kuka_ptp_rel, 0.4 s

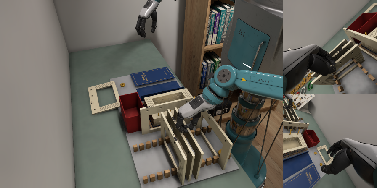R joints 91 64 -76 116 77 -69 30, 478 -241 312, 0 0 -100, 91 42 0, 45, tips 15 17 124, 24 77 125, 6 77 125. L joints 88 57 -102 117 43 -62 75, 489 236 163, 1 -1 -100, -100 1 -1, 8, tips 15 -35 124, 24 -58 126, 6 -58 125. Torso joints 399. Base. Camera 756 698 748, -18 -75 -64, -96 28 -5

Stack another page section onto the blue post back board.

R: PTP_REL {A1 -0.27, A2 -0.82, A3 0.08, A4 -0.11, A5 0.02, A6 -0.11, A7 2.72}
R: GRIP(45.7)
L: PTP_REL {A1 -0.33, A2 -0.36, A3 0.34, A4 -0.75, A5 0.13, A6 0.19, A7 -0.37}
L: GRIP(0.2)
L: SET_thumb({thumb_x 1.0, thumb_y -7.6, thumb_z -2.5})
L: SET_index({index_x -0.8, index_y 3.7, index_z -1.3})
L: SET_middle({middle_x -0.1, middle_y 3.4, middle_z -1.4})
